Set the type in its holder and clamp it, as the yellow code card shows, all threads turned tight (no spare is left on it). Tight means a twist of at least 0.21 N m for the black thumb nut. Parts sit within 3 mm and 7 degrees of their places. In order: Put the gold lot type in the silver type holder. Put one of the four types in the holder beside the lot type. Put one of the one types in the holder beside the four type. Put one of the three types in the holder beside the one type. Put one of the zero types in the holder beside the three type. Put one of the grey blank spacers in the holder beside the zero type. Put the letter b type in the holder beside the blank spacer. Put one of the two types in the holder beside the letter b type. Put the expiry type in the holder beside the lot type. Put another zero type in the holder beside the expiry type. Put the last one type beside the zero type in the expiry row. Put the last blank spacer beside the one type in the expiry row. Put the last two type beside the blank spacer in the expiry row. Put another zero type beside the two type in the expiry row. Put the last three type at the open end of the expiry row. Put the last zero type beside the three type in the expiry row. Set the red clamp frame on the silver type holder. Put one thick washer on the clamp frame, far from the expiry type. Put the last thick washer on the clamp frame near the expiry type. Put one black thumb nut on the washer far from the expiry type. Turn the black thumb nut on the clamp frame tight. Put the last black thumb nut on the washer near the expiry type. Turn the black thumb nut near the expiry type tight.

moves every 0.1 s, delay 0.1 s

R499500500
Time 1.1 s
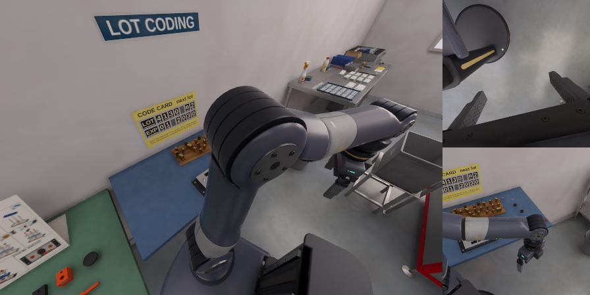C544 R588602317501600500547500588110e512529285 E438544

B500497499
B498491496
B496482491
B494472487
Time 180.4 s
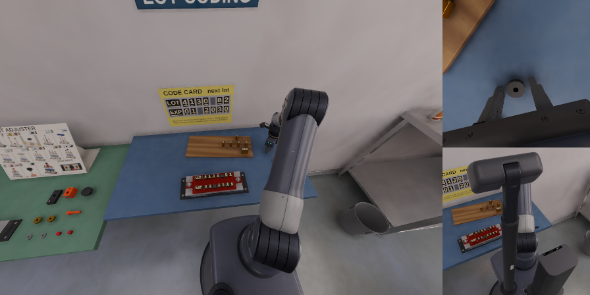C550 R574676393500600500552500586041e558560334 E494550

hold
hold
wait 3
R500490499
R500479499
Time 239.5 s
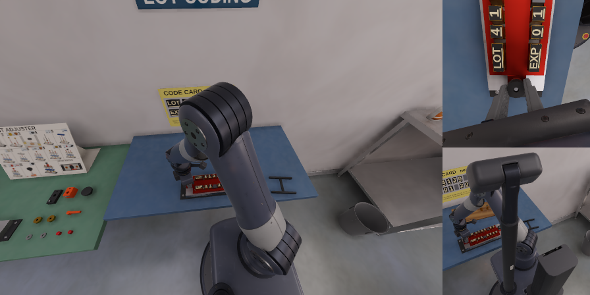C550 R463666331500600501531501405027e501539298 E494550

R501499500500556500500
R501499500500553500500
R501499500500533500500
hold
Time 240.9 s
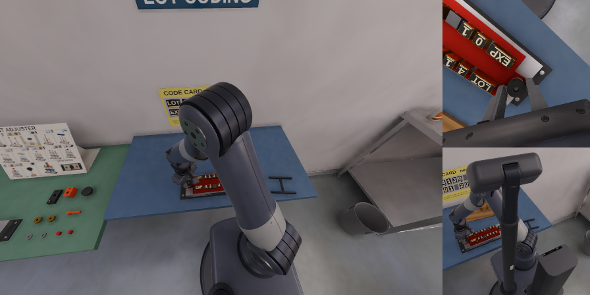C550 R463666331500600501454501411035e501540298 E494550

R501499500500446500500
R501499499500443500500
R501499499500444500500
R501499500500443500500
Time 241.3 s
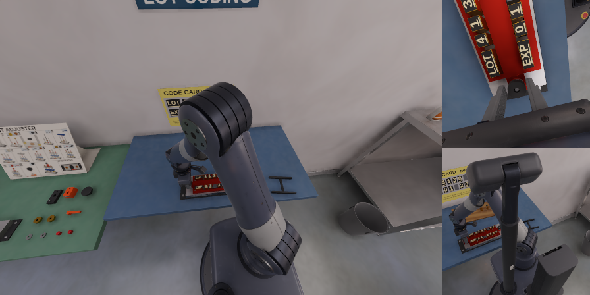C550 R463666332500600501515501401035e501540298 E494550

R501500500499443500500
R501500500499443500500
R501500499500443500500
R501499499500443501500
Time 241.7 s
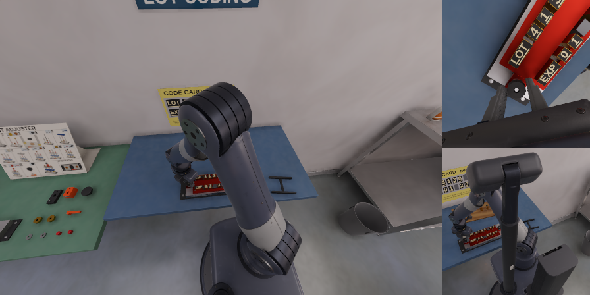C550 R463666331500600500589500455035e501540298 E494550

R501499500500443500500
R502499500500443500500
R501499500500443500500
R501499500500444500500
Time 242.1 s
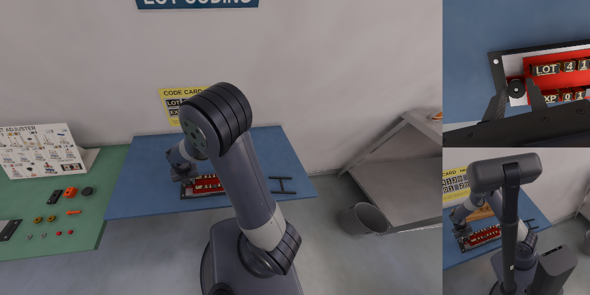C550 R463666332500600501596500528035e501539298 E494550

R501500500500443500500
R501500499499443500500
R501499500499443500500
R501499500500443501500
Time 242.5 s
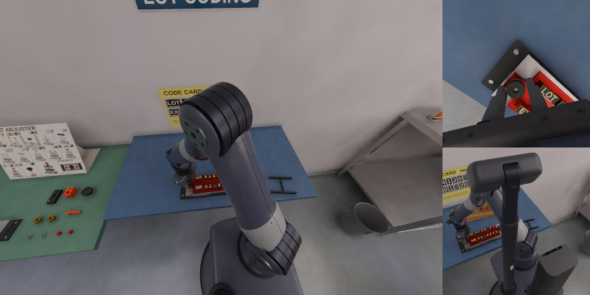C550 R463666331500600500533500594035e501540298 E494550

R502500500500444501500
R502500500500444500500
R501499500500443500500
R500499499500443500500
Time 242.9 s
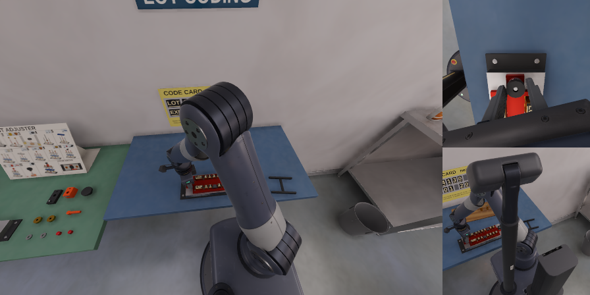C550 R464666332500600500461500592035e501540299 E494550

R500499499500443501500
R501499500500443501500
R502499500500443500500
R501500500500447500500
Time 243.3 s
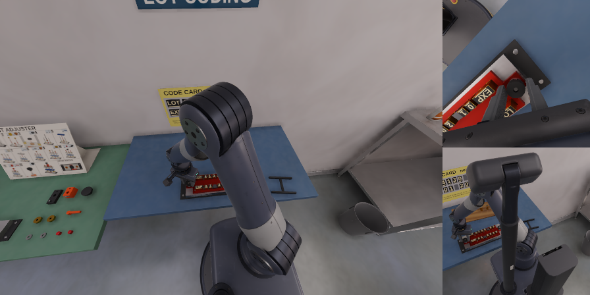C550 R463666332500600500402500521035e501540299 E494550

R500500500500467500500
R501499500500488501500
hold
hold
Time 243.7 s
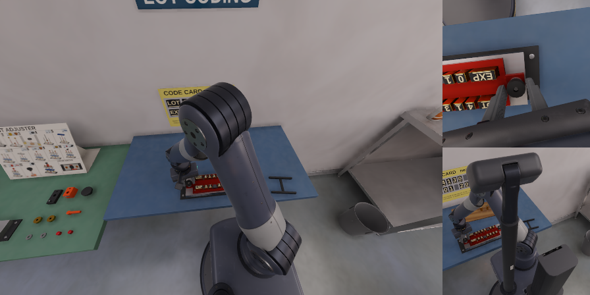C550 R463666332500600500405500470035e501540299 E494550

R501500500500500500465
hold
hold
hold
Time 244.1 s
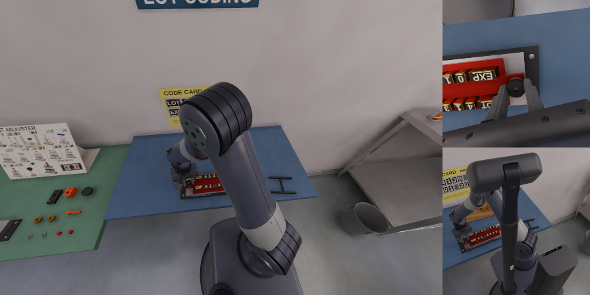C550 R463666332500600500405500470028e501540299 E494550

R501499499500504500500
R501499499500524500500
R501499499500545500500
R501499499500555499500
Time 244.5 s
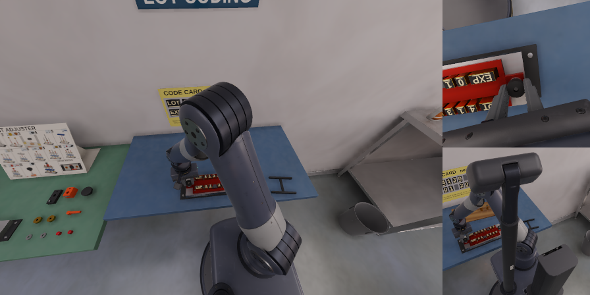C550 R463666332500600500403500477027e501540299 E494550

R501499499500557499500
R501499499500557499500
R501499499500557499500
R501499499500557499500
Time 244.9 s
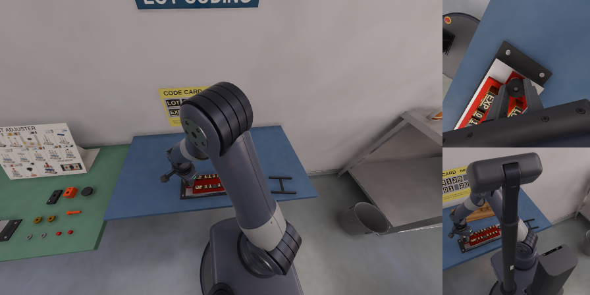C550 R463666331499600500422499563027e501539298 E494550

R501499499500556499500
R500499500500557499500
R500499500500557500500
R500499500500557500500
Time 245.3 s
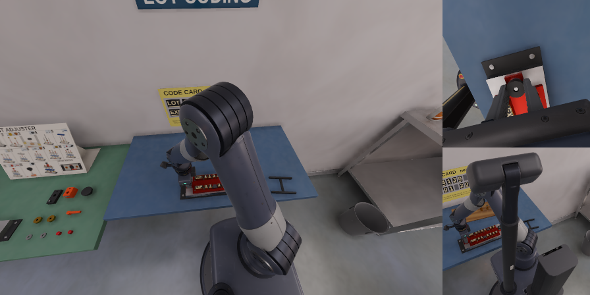C550 R464666331500600501496499600027e501539298 E494550

R500499500500557500500
R500499500500558501500
R500499500500557501500
R500499501500557500500
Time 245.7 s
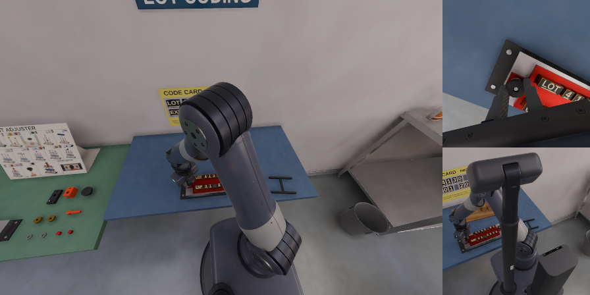C550 R464666331500600501573499569027e501539298 E494550

R500499501500557500500
R501499501500557500500
R501499501501556500500
R501499501501556500500
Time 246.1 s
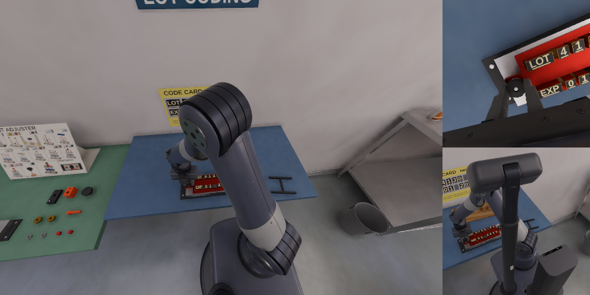C550 R463666331500600500600500490027e501540298 E494550

R501499501501557500500
R501499501500557500500
R501499501500557500500
R502499501500557499500
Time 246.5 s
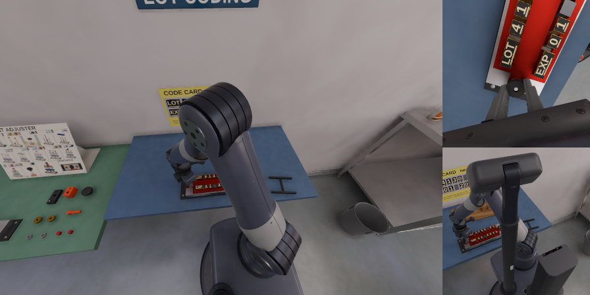C550 R463666331500600500567500426027e501540298 E494550

R502499501500557499500
R502499500500557499500
R502499500500553499500
R502499500500533499500
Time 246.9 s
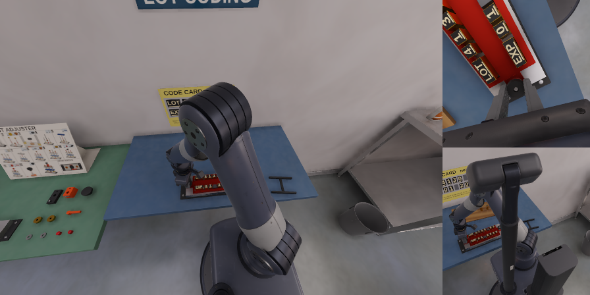C550 R463666331500600500478500403027e501540298 E494550

R502499500500512500500
hold
hold
R502499500500500500510
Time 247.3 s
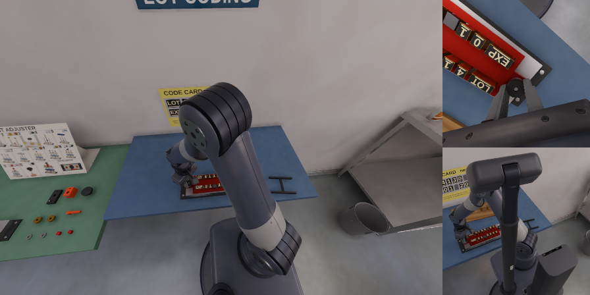C550 R463666332500600500450500413027e501540299 E494550

R502499500500500500508
hold
hold
R500500499500495500500
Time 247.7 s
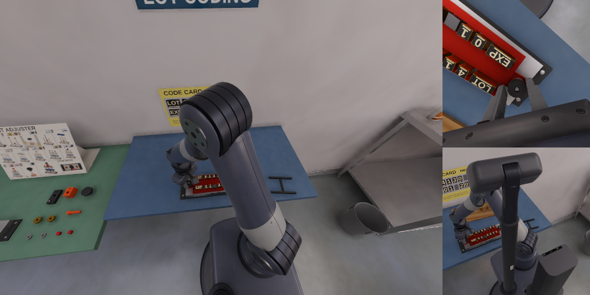C550 R463666332500600500450500414035e501540299 E494550

R501500499500475500500
R501499500500454500500
R501499500500444500500
R501499500500442500500
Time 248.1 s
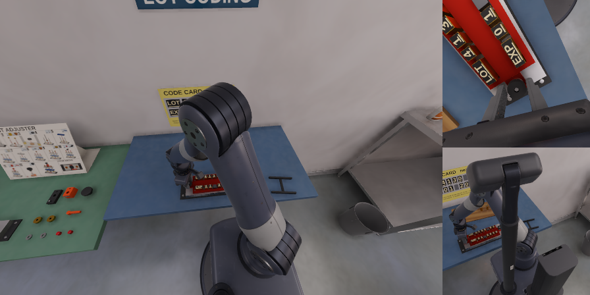C550 R463666332500600500494500400035e501540299 E494550

R501500499500442500500
R501500499500441500500
R501499500500441500500
R502499500500442500500
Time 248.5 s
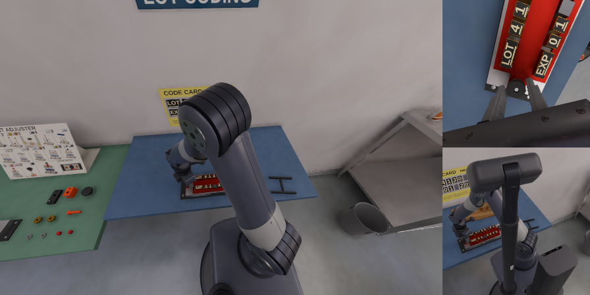C550 R463666331501600501573500432035e501540298 E494550

R502499500500441500500
R501500500499442500500
R501500500499441500500
R501499499500441500500
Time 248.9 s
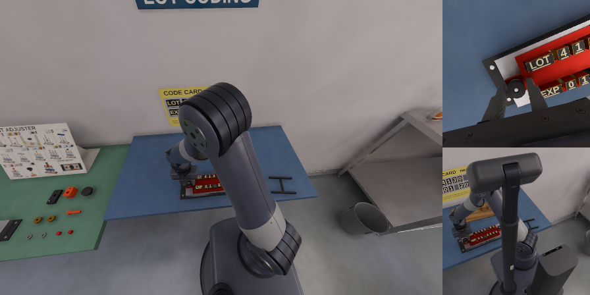C550 R463666332500600501599500513035e501540298 E494550

R501499499500442501500
R501499500500441500500
R501500500500441500500
R501499500500441500500
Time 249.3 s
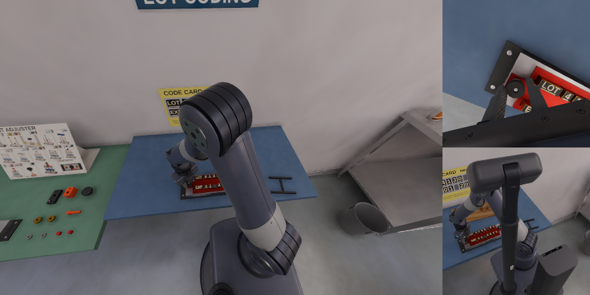C550 R463666332500600501554499584035e501540298 E494550

R501499500500441500500
R501499500500445500500
R501500500499466500500
hold
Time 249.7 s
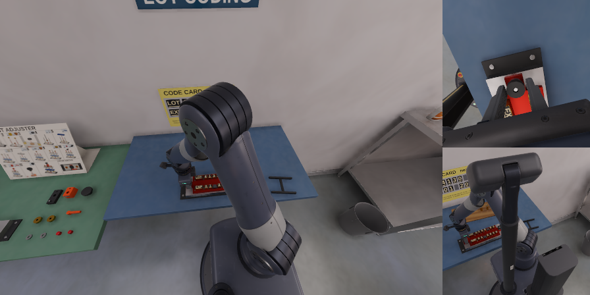C550 R463666332500600501476499597035e501540298 E494550

hold
R501499499
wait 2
R501499500500500500465
hold
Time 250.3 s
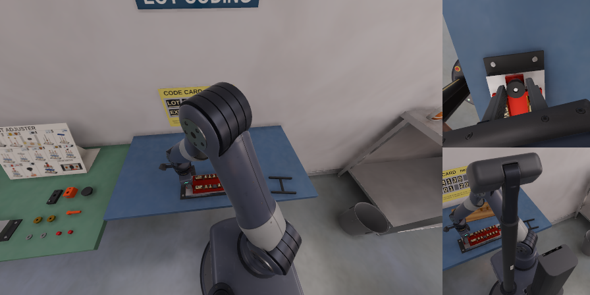C550 R463666332500600500472500596035e501540299 E494550

hold
hold
R501500500501512501500
R501500500501533501500
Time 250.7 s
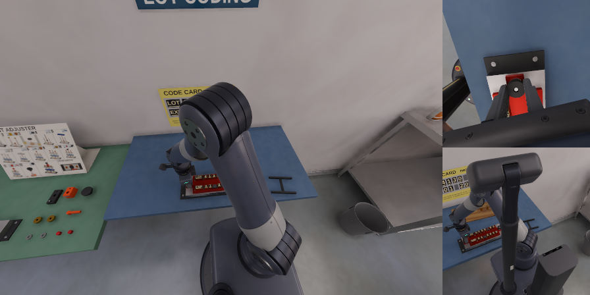C550 R463666331500600500472500596027e501540299 E494550

R501500500500547500500
R501500500500552500500
R501500500500553500500
R501500500500553500500
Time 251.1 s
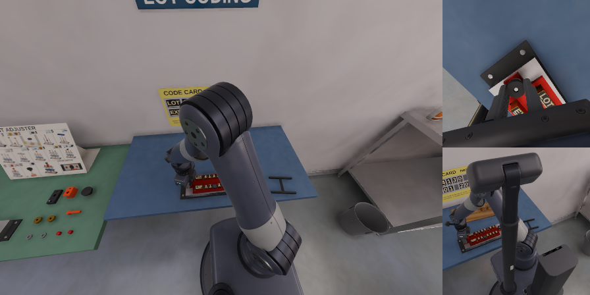C550 R463666331500600500532500595027e501540299 E494550

R501500500500552500500
R501500500500552500500
R501500500500553500500
R501500500500554500500
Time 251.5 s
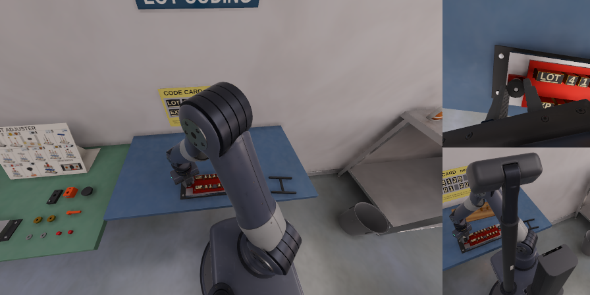C550 R463666331500600501590500544027e501540298 E494550

R501500500500554500500
R501500500500552500500
R501500500500553500500
R501500500500554500500
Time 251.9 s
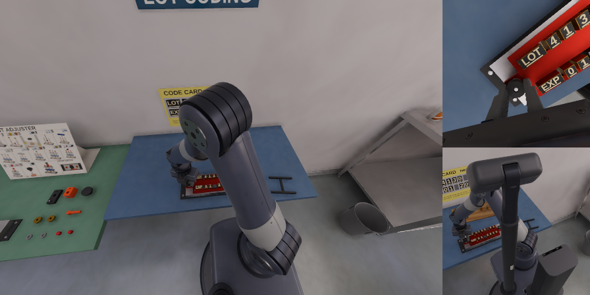C550 R463666331500600501594500467027e501540298 E494550

R501500500500550500500
R501500500500544500500
R501500500500538499500
R501500500500531500500
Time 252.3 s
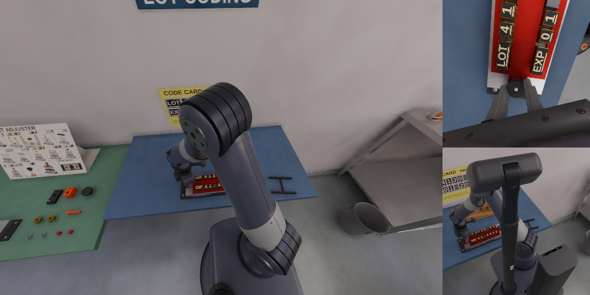C550 R463666331500600501548501412027e501540298 E494550

R501500500500521500500
R501500500500510500500
hold
hold
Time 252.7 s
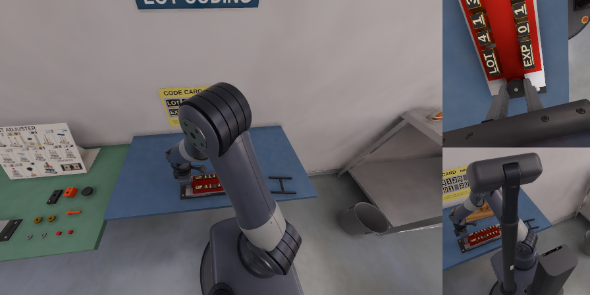C550 R463666331500600501520500402027e501540298 E494550

R501500500500502500513
hold
hold
R501499500
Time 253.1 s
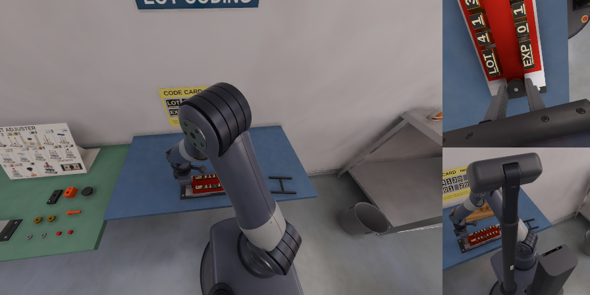C550 R463666331500600500519500402036e501540299 E494550

hold
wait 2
R501490500
R501479499
R501465496
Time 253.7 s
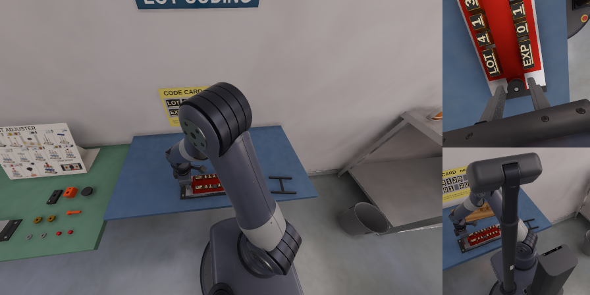C550 R463665331501600500518500402040e502539298 E494550

R502455492500500500530
R502450488
R502451486
R502460487
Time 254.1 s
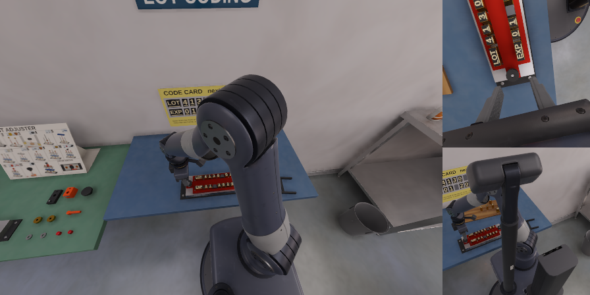C550 R464647328500600501518501402053e512532288 E494550

R502470490
R501484494
hold
R501500500
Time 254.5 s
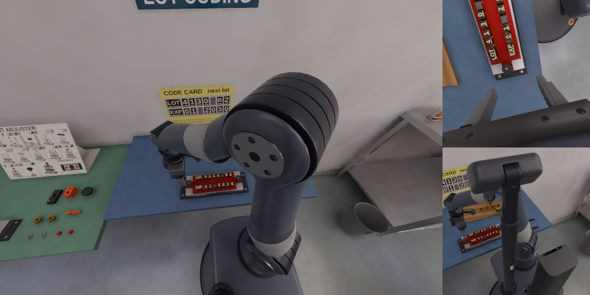C550 R464634324500600501518501402070e519528281 E494550

hold
hold
hold
hold
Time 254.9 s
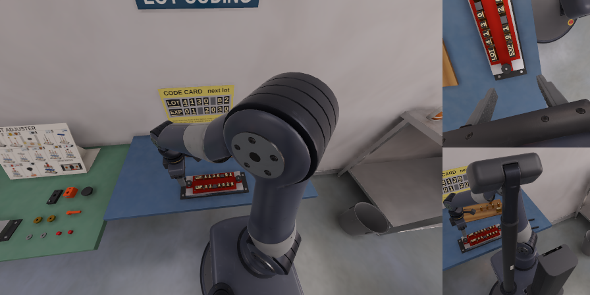C550 R464634324501600501518500402070e519528281 E494550

hold
hold
hold
hold
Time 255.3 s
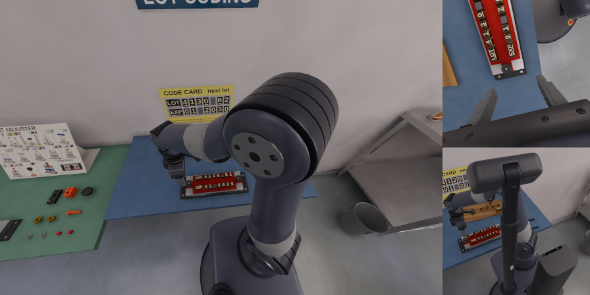C550 R464634324501600501518500402070e519528281 E494550

done
